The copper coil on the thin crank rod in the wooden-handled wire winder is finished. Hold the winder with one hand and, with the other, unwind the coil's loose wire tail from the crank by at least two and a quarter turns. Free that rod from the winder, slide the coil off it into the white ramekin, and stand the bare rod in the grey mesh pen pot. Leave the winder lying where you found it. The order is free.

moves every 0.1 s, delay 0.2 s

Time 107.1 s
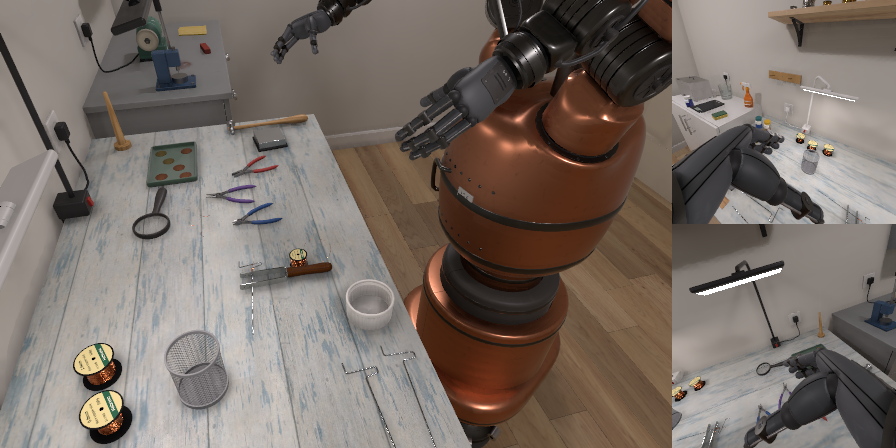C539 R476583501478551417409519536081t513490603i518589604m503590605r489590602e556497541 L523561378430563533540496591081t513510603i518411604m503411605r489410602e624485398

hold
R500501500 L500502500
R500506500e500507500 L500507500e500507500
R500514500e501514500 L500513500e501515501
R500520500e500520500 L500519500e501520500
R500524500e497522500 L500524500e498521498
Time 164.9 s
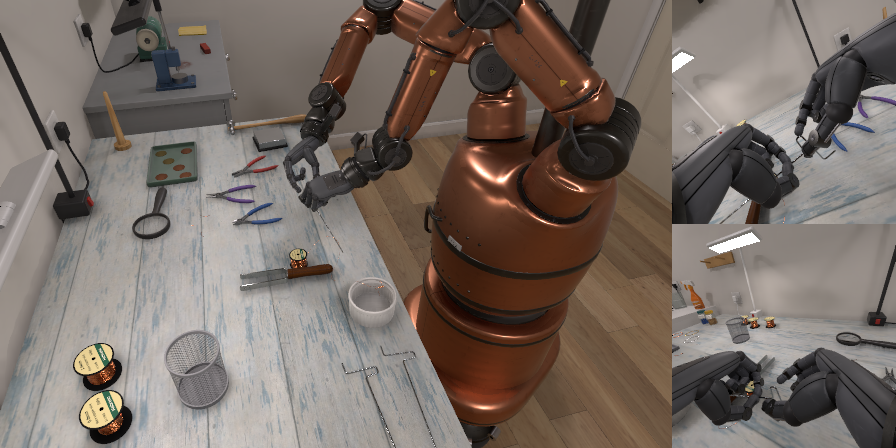C539 R481638452527559424405507471015t513520605i513558606m505536562r492534555e528574552 L485644443466591524587520545000t515467591i516457592m506462553r492465548e557541441

R489479526 L501493499
R485478532500500499500t500498500i500502500 L501487496
R482479536 L497479489501499503500
R481480536t500498500i499502500 L490474482502497506500
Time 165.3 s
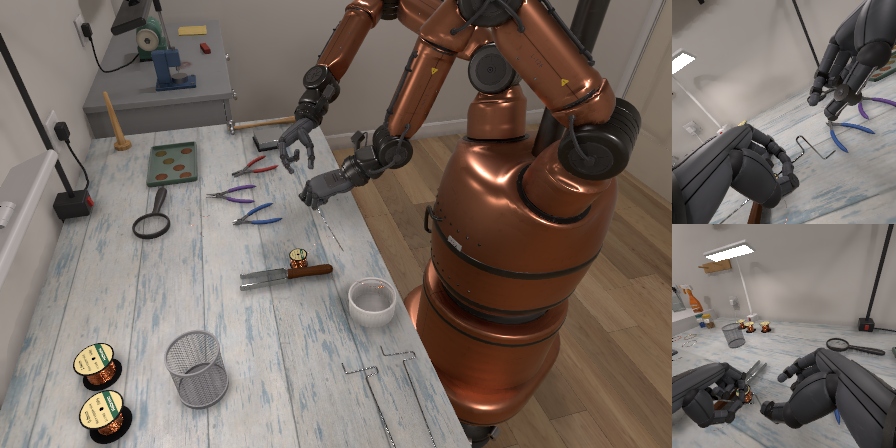C539 R477630462527559424404507471019t513517605i513561606m505537562r492534555e533566554 L485642443466591524587520545000t515467591i516457592m506462553r492464547e557540441

R484483532t500499500 L480474475504495509500e503494482
R487487526i500501500 L471475470505494512500e496500479
R490491518 L467476467506494513500e492504477
R494494511 L466477467506493514500
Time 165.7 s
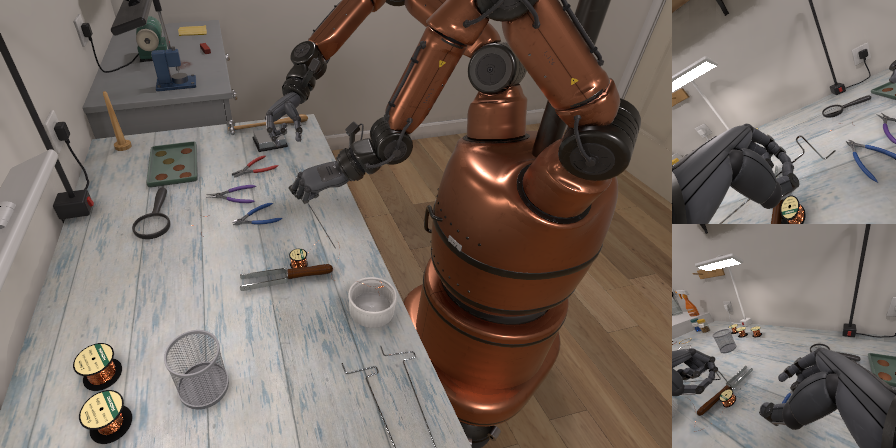C539 R469621478527559424405507471021t512516605i512563606m505537562r492534555e538557555 L476630433453584526581529552000t515467591i516457592m506462553r492464547e559536432

L467478466506493514500
R499499502 L468479465506493514500
L469482462507493515500
L470484461507493516500
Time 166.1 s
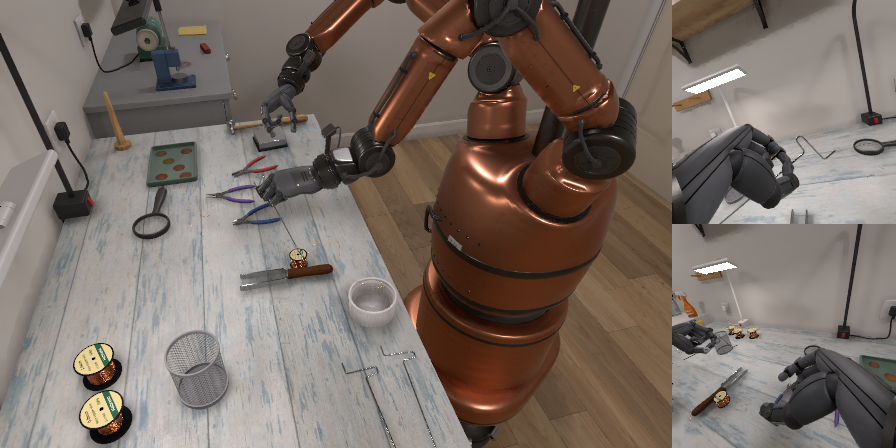C539 R467620481527559424405507471022t512516605i513563606m505537562r492534555e539557555 L463621420437572527570538561000t515467591i516457592m506462553r492464547e556538425

L471486459507493515500
L471486459507492515500
L472488458507492516500
L473489458506492516500
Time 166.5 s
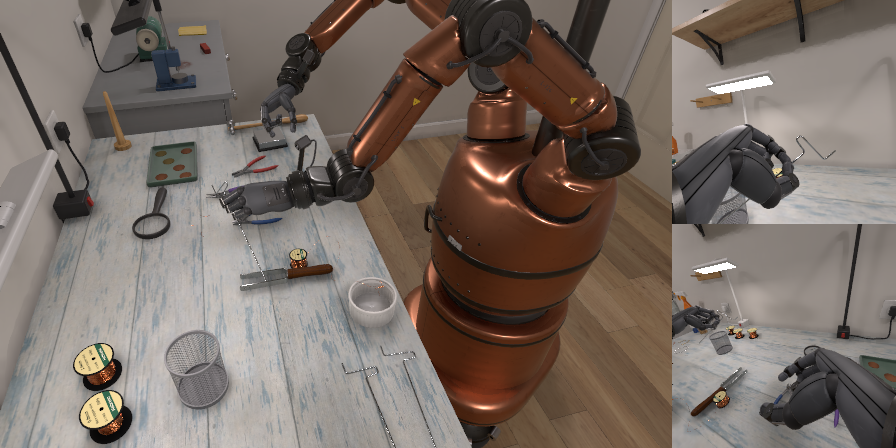C539 R467619481527559424405507471022t512516605i513563606m505537562r492534555e539557555 L449614402420553526553545572000t515467591i516457592m506462553r492464547e551545416

L474491457506492515500e484532487
L475493458507492515500e484535488
L478495461506493515500
L481495466505494513500
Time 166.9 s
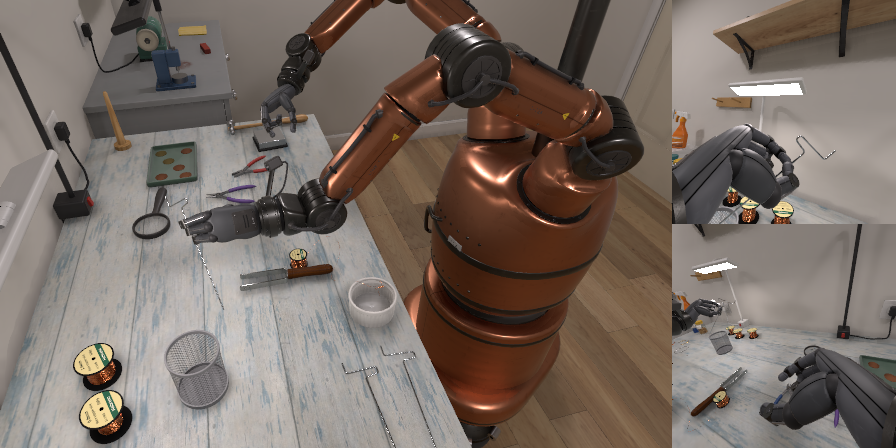C539 R467620481527559424405507471022t512516605i513563606m505537562r492534555e539557555 L436608381406528519531547583000t515467591i516457592m506462553r492464547e543561407

L486497475504495509500
L491497484503497506500
R501499500 L496498493
L500499498500499501500
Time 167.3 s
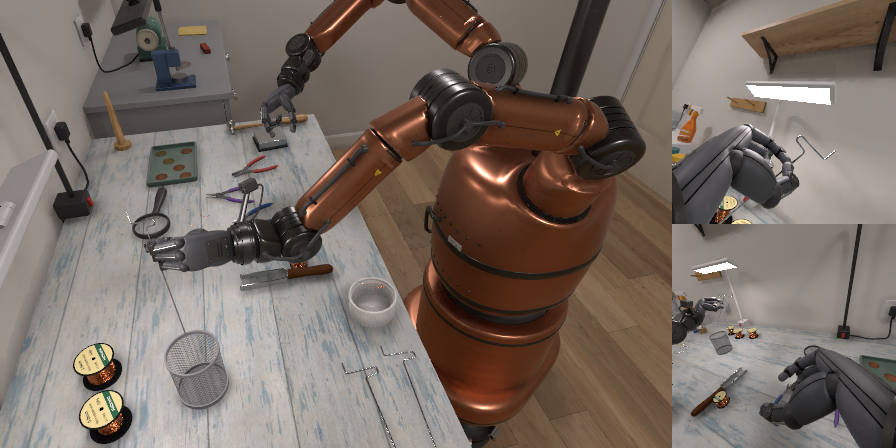C539 R467619481527559424405507471022t512516605i513563606m505537562r492534555e539557555 L429607370402514514519545587000t515467591i516457592m506462553r492464547e539571404

hold
L500500501
hold
hold
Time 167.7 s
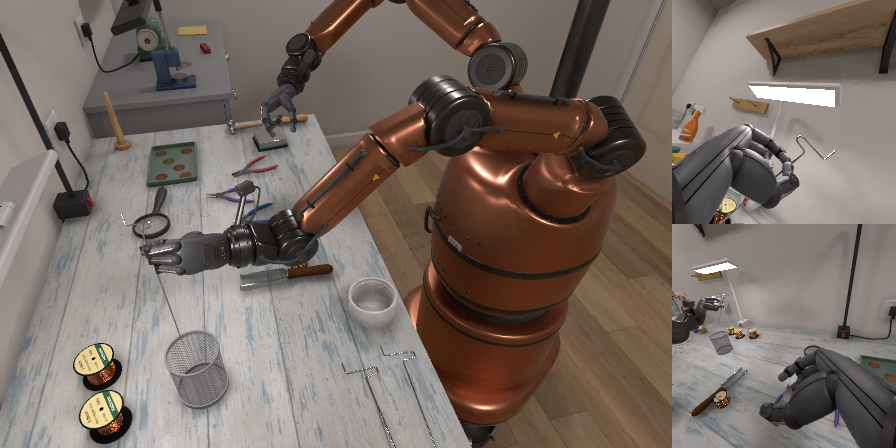C539 R467619481527559424405507471022t512516605i513563606m505537562r492534555e539557555 L429606369402512513517545587000t515467591i516457592m506462553r492464547e539574403

L502503499502500501500
L504508497503500502500
L507517494505500503500
L509523491507500504500
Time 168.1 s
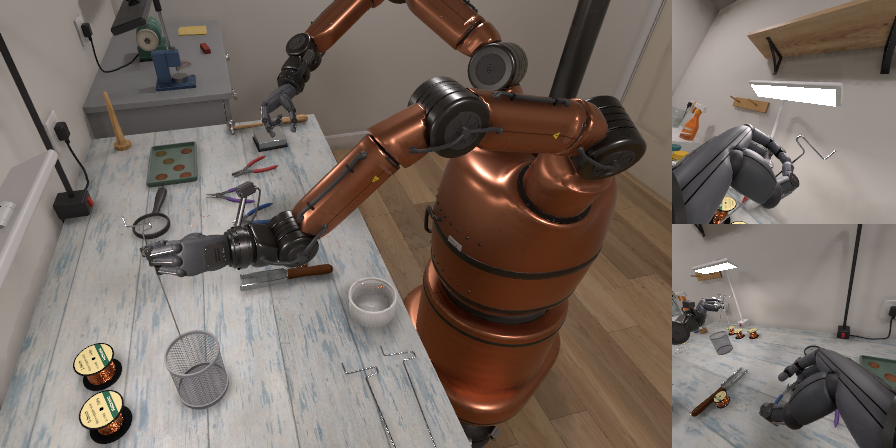C539 R467619481527559424405507471022t512516605i513563606m505537562r492534555e539557555 L429607369401511513517544588000t515467591i516457592m506462553r492464547e539574403

L509527490508501504500
L508527492508501505500
L507528493507500504500
L506528493505500503500
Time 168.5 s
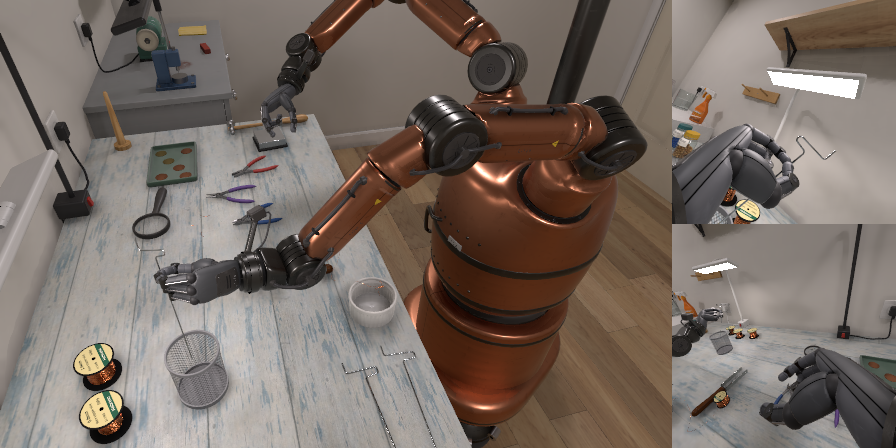C539 R467619481527559424405507471022t512516605i513563606m505537562r492534555e539557555 L433617365401504515515536592000t515467591i516457592m506462553r492464547e538580400

L505524494503500502500
L503519496503500501500
L502513498502500501500
L502509498501500501500t501494497i502506496
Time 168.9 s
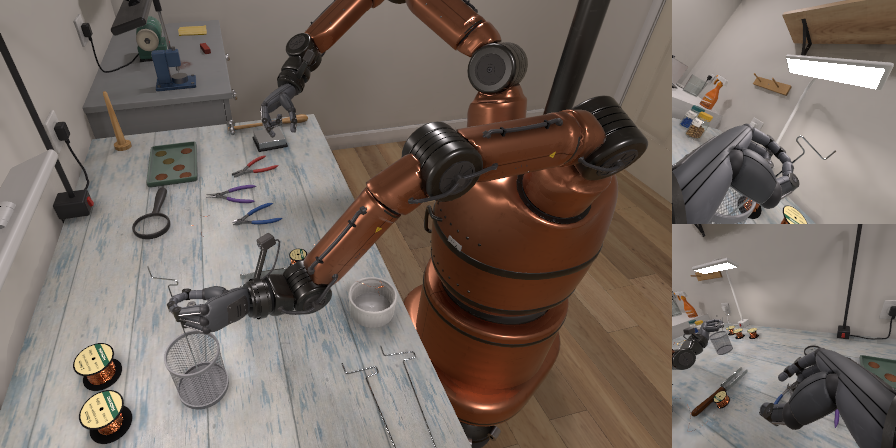C539 R467619481527559424405507471022t512516605i513563606m505537562r492534555e539557555 L435629362401499515514529595000t515467591i516457592m506462553r492464547e538591397

Lt500498499i500502499
Lt500501500i499499500
Lt500503500i497497500
L500500500t501506500i499495500
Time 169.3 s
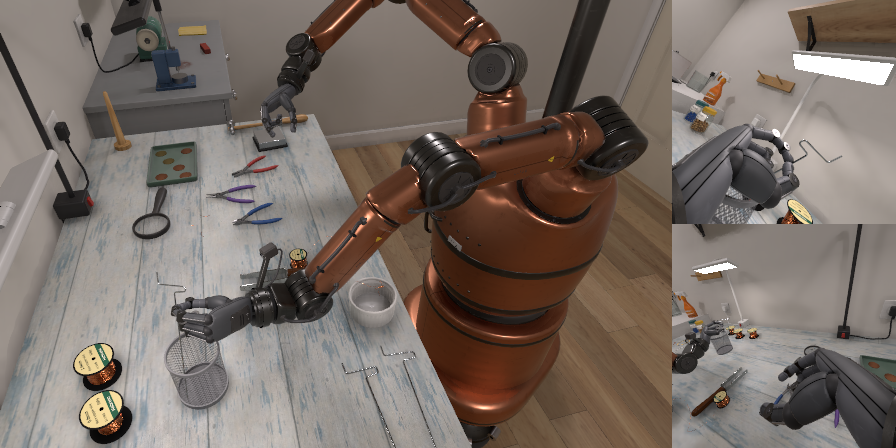C539 R467619481527559424405507471022t512516605i513563606m505537562r492534555e539557555 L435632362401498515514528595000t514467591i518457592m506462553r492464547e538594396

Lt499515501i497483500m500501504r500501504
Lt499512500m500500505
Lm500500506r500500505
Lm500500505r500501505
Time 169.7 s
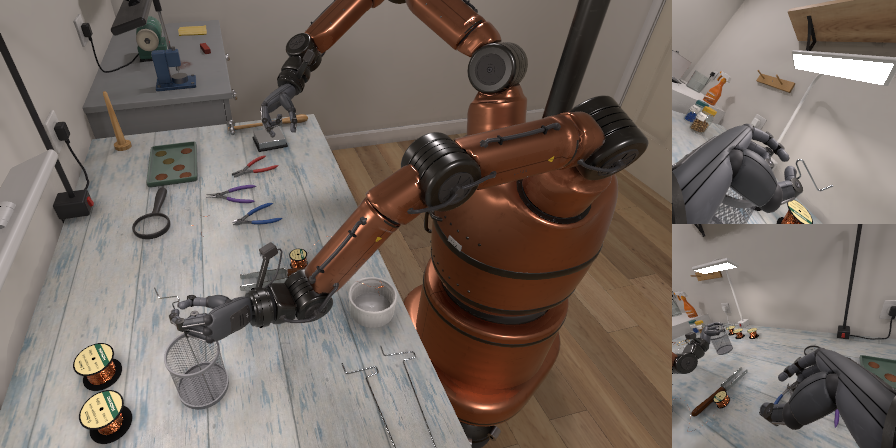C539 R467619481527559424405507471022t512516605i513563606m505537562r492534555e539557555 L435632362401498515514528595008t514476591i515447592m506463554r492465549e538594396

Li500499500m500501504
Lm500501503r500501503
hold
Lm500500501
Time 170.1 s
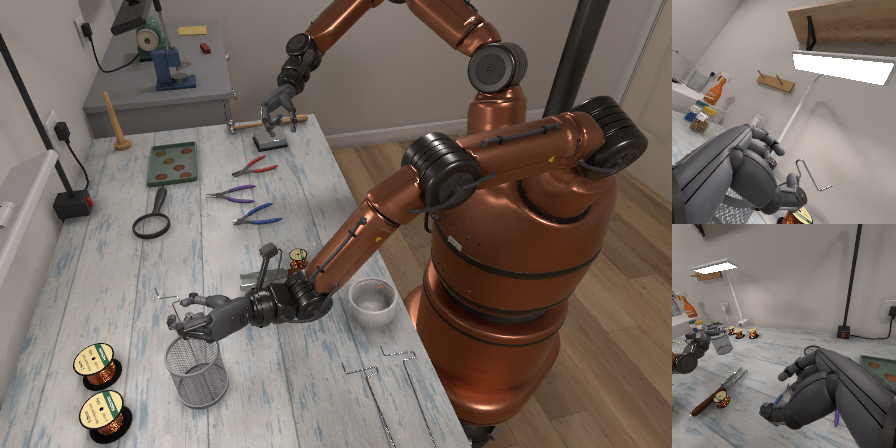C539 R467619481527559424405507471022t512516605i513563606m505537562r492534555e539557555 L435632362401498515514528595017t514481591i514440592m506464561r492466555e538594396

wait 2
L505499499t500501500
L511499499t500503500i500498500
L519499498
L526498498t500504500i500496499e503479498
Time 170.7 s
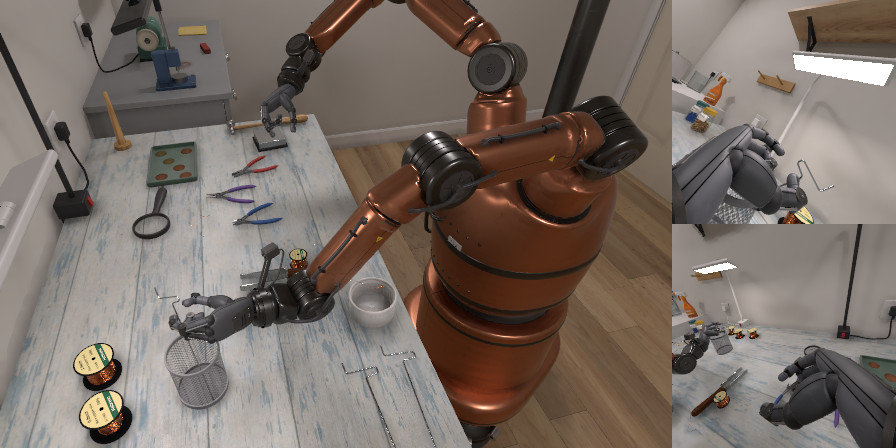C539 R467619481527559424405507471022t512516605i513563606m505537562r492534555e539557555 L437632361401498515514528595017t514481591i514440592m506464562r492466555e538593396

L529492502
L528485508t499503500i499497500
L527478513i499498500
L525475516t499503500i499497500
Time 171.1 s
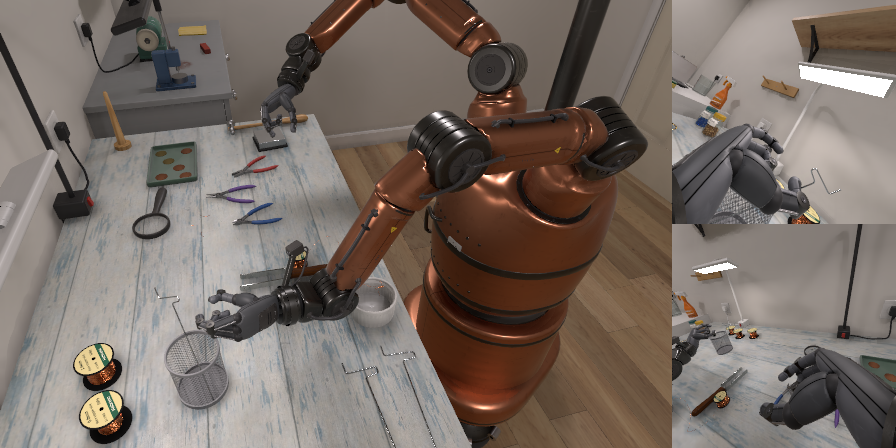C539 R467619481527559424405507471022t512516605i513563606m505537562r492534555e539557555 L449629362401498515513528595024t513486591i514436591m506464562r492466555e540580395

L522476516t500502500
L519480515t500502500
L514485510
L509490506
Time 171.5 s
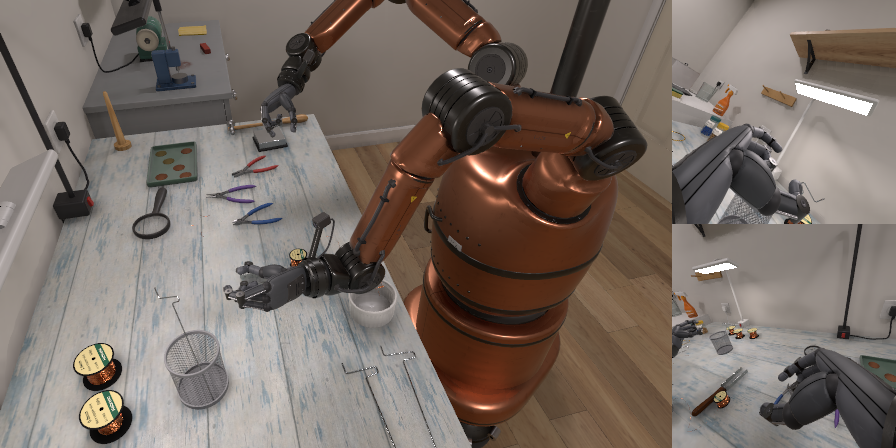C539 R467619481527559424405507471022t512516605i513563606m505537562r492534555e539557555 L458620368401498515513529595027t513488591i513433591m506464562r492466555e543569396

L504495503
hold
hold
hold
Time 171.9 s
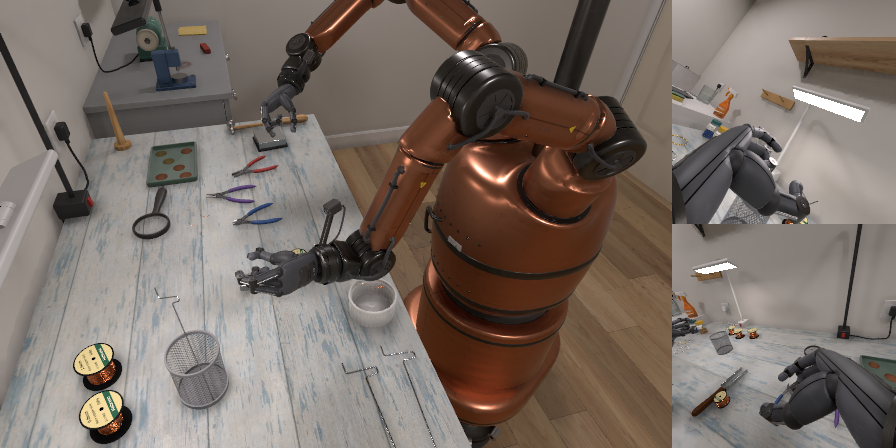C539 R467619481527559424405507471022t512516605i513563606m505537562r492534555e539557555 L461617371401498515513529595028t513489591i513433591m506464562r492466555e545563397

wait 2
Lt501502503i500497504
Lt502507510i499491511
Lt501514512i499483512
Lt498518509i500485508
Lt500514504i501489502
Lt500509501i501495500
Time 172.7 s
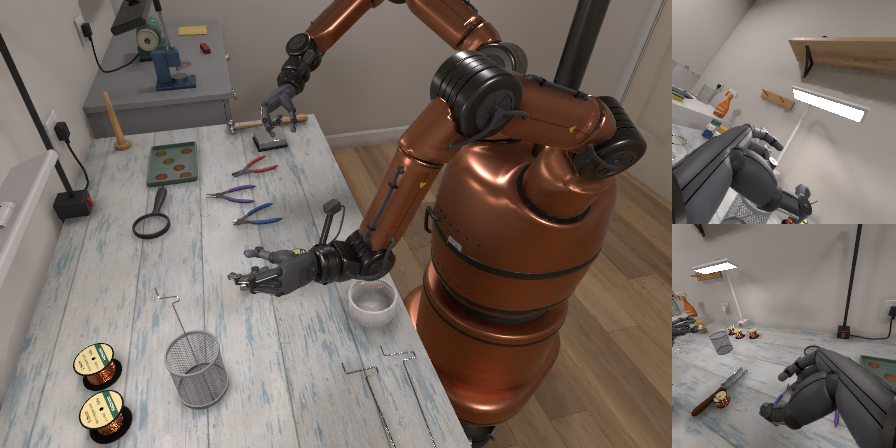C539 R467619481527559424405507471022t512516605i513563606m505537562r492534555e539557555 L461617371401498515513529595040t514495600i512422602m506464562r492466555e545563397

Lt500503500
Lt499501500
hold
L501500500t500495501i500505502
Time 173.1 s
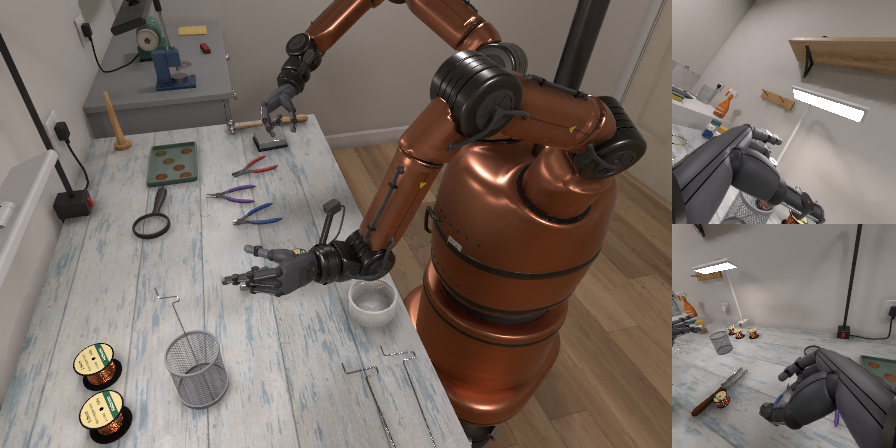C539 R467619481527559424405507471022t512516605i513563606m505537562r492534555e539557555 L461617371401498515513529595061t514510603i513411604m506464562r492466555e545563397

L503500501499502499500t500495501
L506501502496504498500
L510502503493506497500t500494500i500506500
L513504505490508495500
L516504506488510494500t500495500i500504500
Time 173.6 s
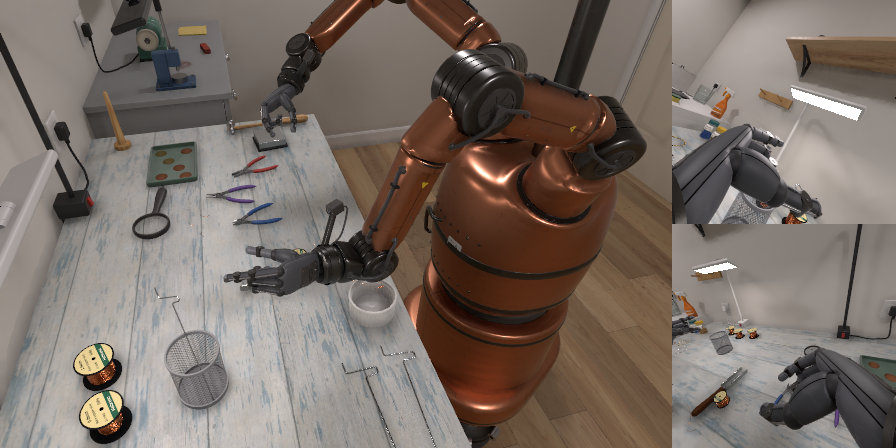C539 R467619481527559424405507471022t512516605i513563606m505537562r492534555e539557555 L462617371402500518517531594053t513505604i513415605m506464562r492466555e546562396

L517504507487511494500t500495500i500505500e502494502
L518505507487511494500t500495500i500506500
L518505508487511494500t500495500
L518504507487511494500t500495500i500505500
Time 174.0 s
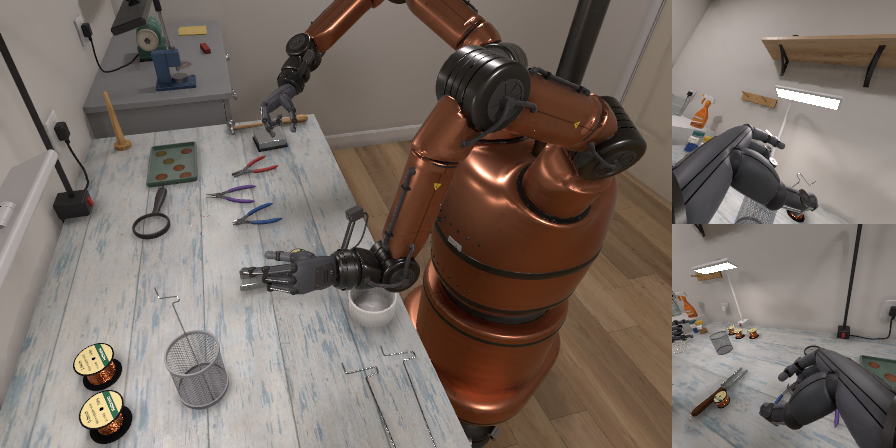C539 R467619481527559424405507471022t512516605i513563606m505537562r492534555e539557555 L469619374405512530532544584045t513499604i513421605m506464562r492466555e547560396

L517504507486511494500t500496500i500505500
L517505508486512493500t500496500i500505500
R500500500 L517504508487512493500t500496500i500505500
L517504508487511494500i500505500
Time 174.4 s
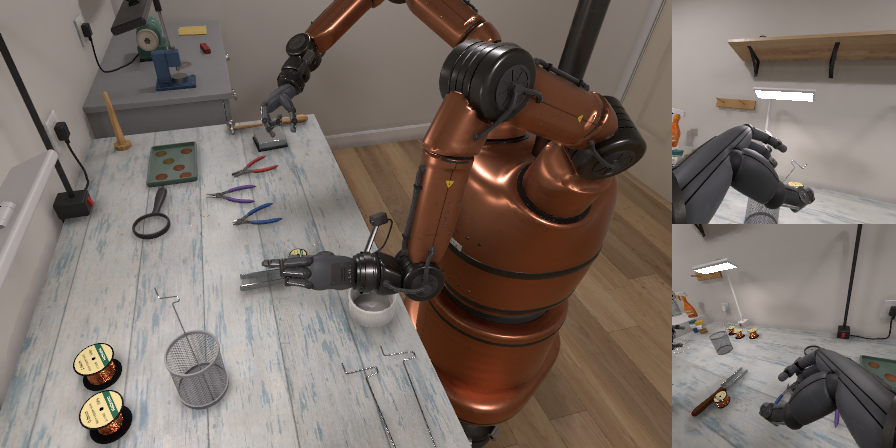C539 R467619481527559424405507471022t512516605i513563606m505537562r492534555e539557555 L477622377413528540549556567035t513494604i513428605m506464562r492466555e548558396

L517504508487511494500t500496500i500505500e501494506
L517504508487511493500t500496500i500505500e501494508
L517504508486511493500t500496500i500505500
L517505508486511494500t500496500i500505500
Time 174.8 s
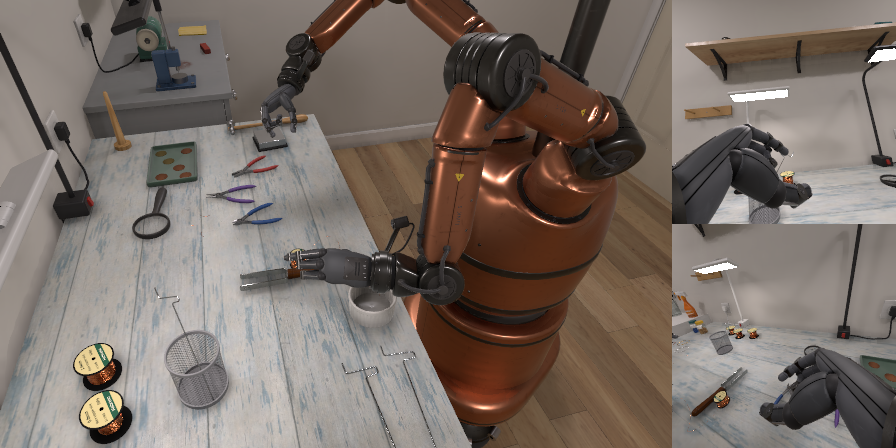C539 R467619480527559424405507471022t512516605i513563606m505537562r492534555e539557555 L484625381424545547564562545028t513490604i513434605m506464562r492466555e549555398

L517504508487512494500t500496500i500505500
L517504508487512493500t500496500i500505500
L517504509487511493500t500496500i500505500
L517505509487511494500t500496500i500505500
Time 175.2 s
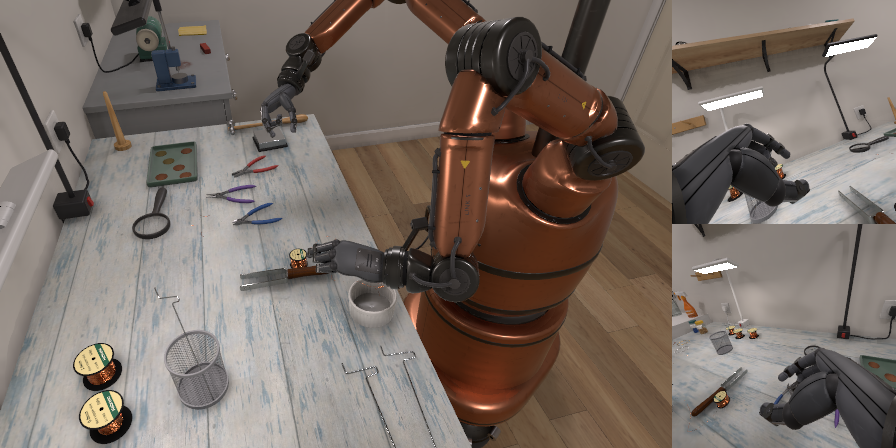C539 R467619481527559424405507471022t512516605i513563606m505537562r492534555e539557555 L493628385439563547577561518020t513485604i513441605m506464562r492466555e551551402

L517505509486511494500t499496500i500505500e500494514
L517505509486511493500t499495500i500505500e500494516
L517505509487511493500t499495500i500505500e501493515
L517504509487511493500t500495500i500505500e501493515
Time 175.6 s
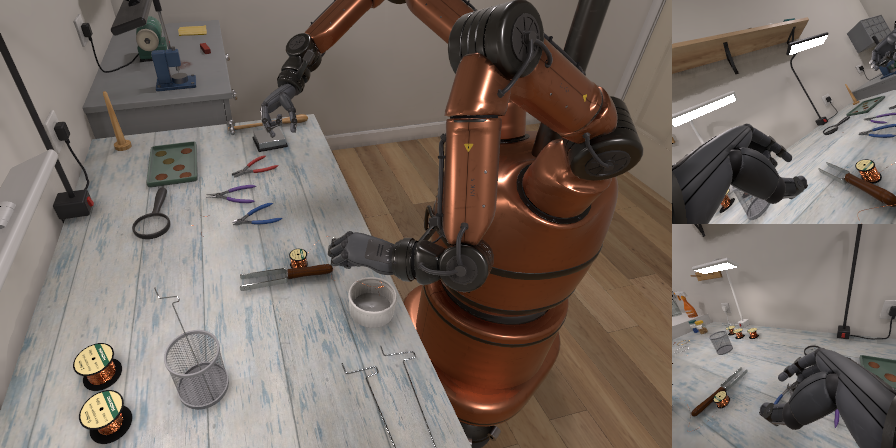C539 R467619480527559424405507471022t512516605i513563606m505537562r492534555e539557555 L500630388451576542583556496014t513481605i513446605m506464562r492466555e551548406

L517505509487511493500t500495500i500505500
L516505509486512494500t500495500i501506500
L517505509486512494500t500495500i501506500
L517505510487511493500t500495500i501505499
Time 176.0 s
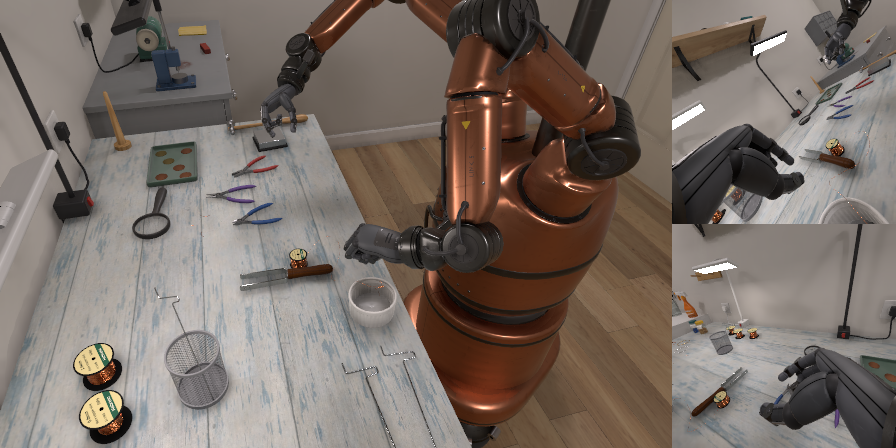C539 R467619481527559424405507471022t512516605i513563606m505537562r492534555e539557555 L508633393468589531585542469004t513474605i513452606m506464562r492466555e552544414

L516507510487510493500t500495500
L515511509489509494500t500495500e498502520
L513516508492507496500t500494500e494507515
L509521507495504498500e490511506
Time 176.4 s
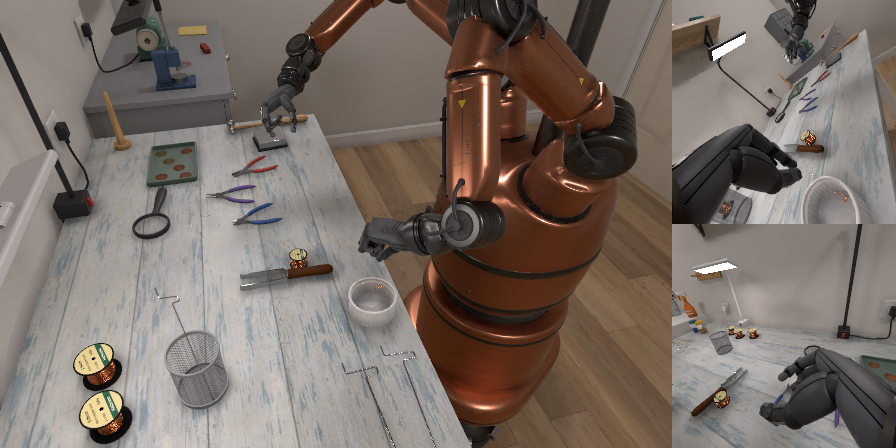C539 R467619481527559424405507471022t512516605i513563606m505537562r492534555e539557555 L515636396479596518582527450000t513470605i515459605m506464562r492466555e553542421

L505522506t501497499i499500500e489513500
L504519505t500498499i499499500e490513498
L503514503
L501506502t501494498i501503499m500500499r500500499
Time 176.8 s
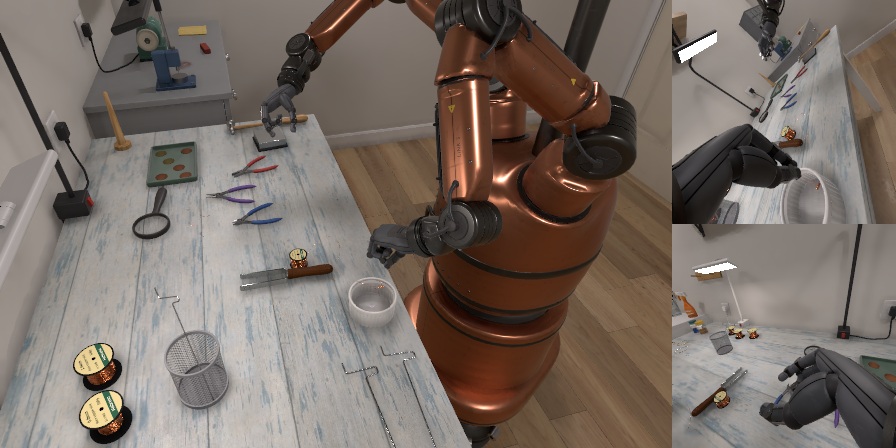C539 R467620481527559424405507471022t512516605i513563606m505537562r492534555e539557555 L519646399484598511580520443000t512468605i514459605m506464562r492466555e548548424

Lt500496499i500501500
hold
Lt500496499i500501500
Lt501494498i501504498m500500499r500500499
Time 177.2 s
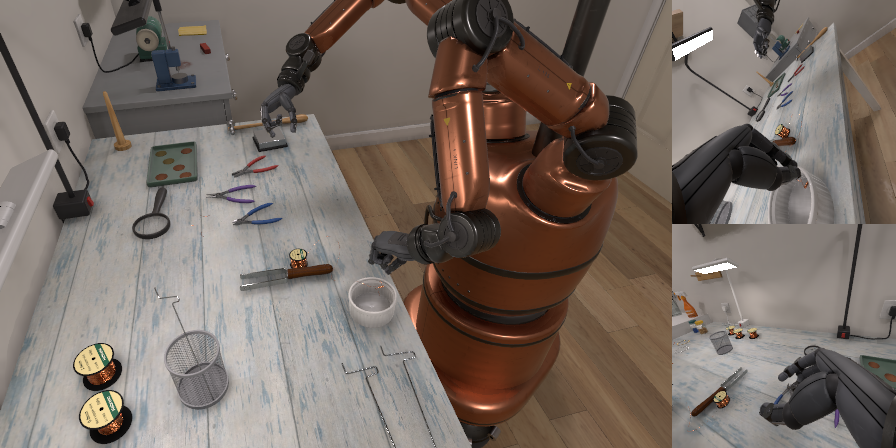C539 R467619481527559424405507471022t512516605i513563606m505537562r492534555e539557555 L520648400484598511580520443000t512468605i514459605m506464561r492466555e547549424

L500501500t501494498m500500498r500500498
L500504500m500500498r500500498
L500507499m500500498r500500498
L500509499m500500498r500499498
L499509499
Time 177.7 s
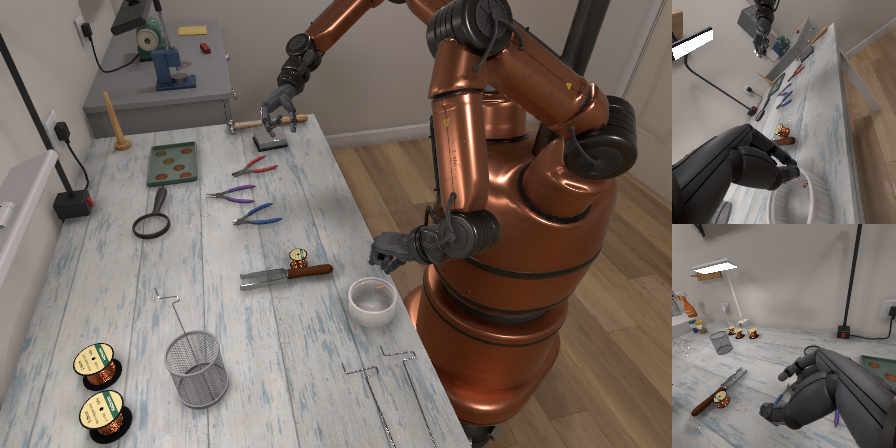C539 R467619481527559424405507471022t512516605i513563606m505537562r492534555e539557555 L520649400484598511580520443000t512466604i515458605m506463559r492466553e547550423

L498508497t501496499i501504499
L498508496
L497508496
L497508495
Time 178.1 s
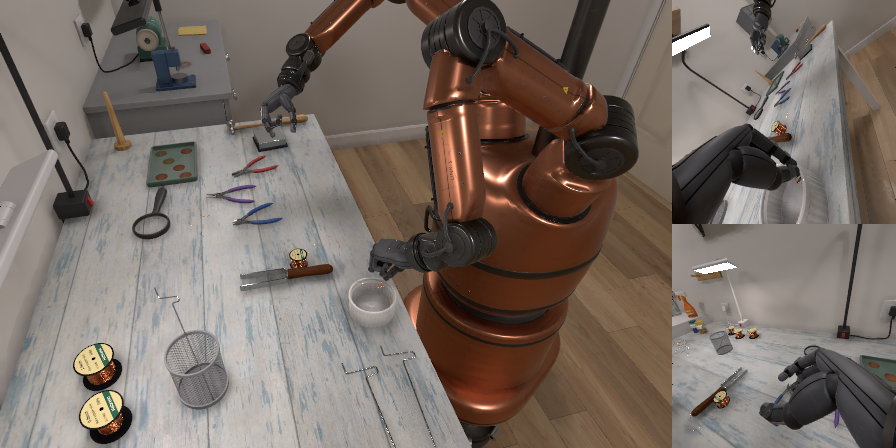C539 R467619481527559424405507471022t512516605i513563606m505537562r492534555e539557555 L519653399484598511580520443000t512466604i515457605m506463558r492465551e545553422

L496510495t500494497i501509496
L494512494t499491496i502517493m500499498r500500498
L493514493m500500497
L494509494e494512497
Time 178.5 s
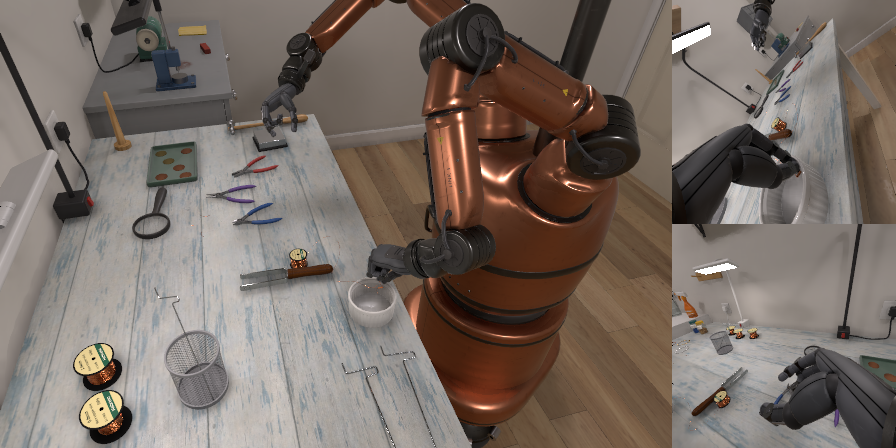C539 R468619481527559424405507471022t512516605i513563606m505537562r492534555e539557555 L518654397483598511580520443000t516463603i515455606m506463558r492465551e544555420

L496504494m500500498r500499498
L496504494500500500500m500499498
L494505494t502488496
L495505494r500499499
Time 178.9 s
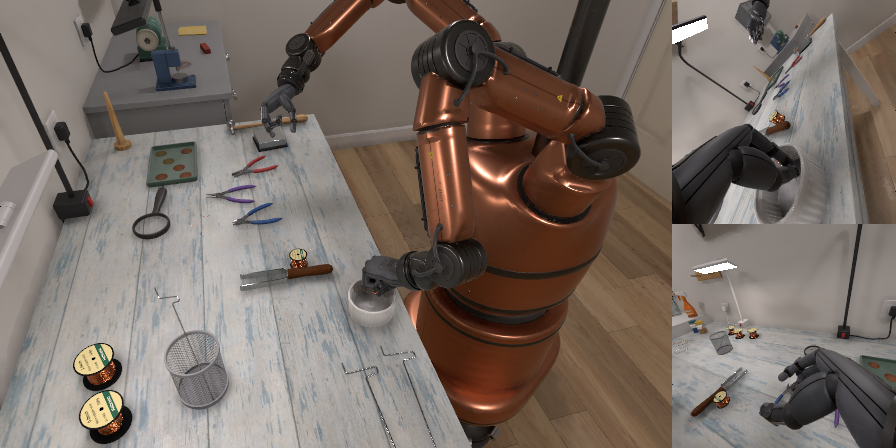C539 R467619481527559424405507471022t512516605i513563606m505537562r492534555e539557555 L516659394484598511580520443000t512466604i514459605m506463555r492465549e541560418

L496504495
L497500496
L499494497
L502486497
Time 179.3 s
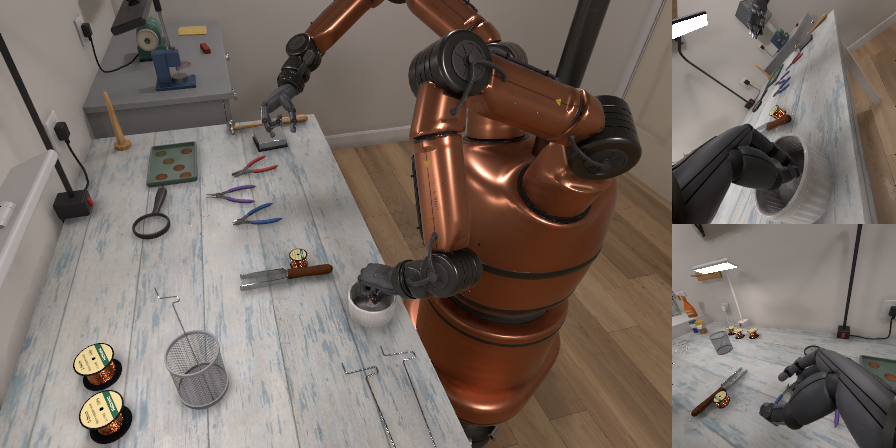C539 R467619481527559424405507471022t512516605i513563606m505537562r492534555e539557555 L513661392484598511580520443000t512467604i514460605m506462553r492463547e540562416

L505478496
L507471494e511480503
L509468494e513478504
L510468494e514478503
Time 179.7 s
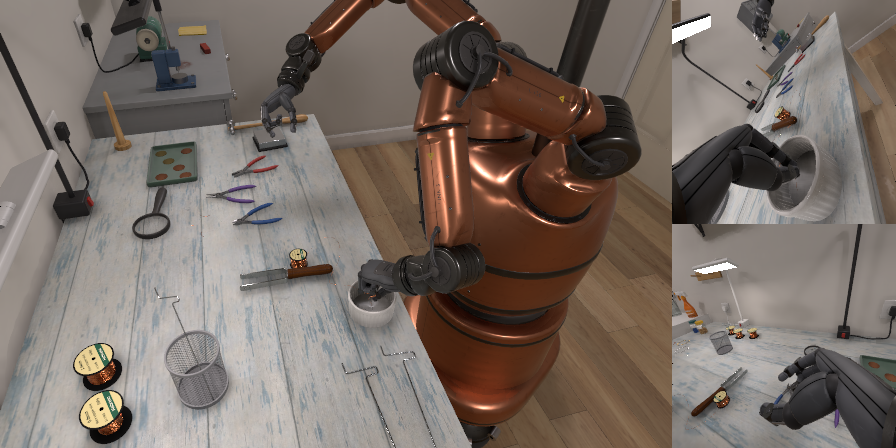C539 R467619481527559424405507471022t512516605i513563606m505537562r492534555e539557555 L514654390484598511580520443000t512467604i514460605m506462553r492463547e544556416

L509470494e514479502
L507476495e512483502
L505483497e509489501
L503490498i502510496e505494501
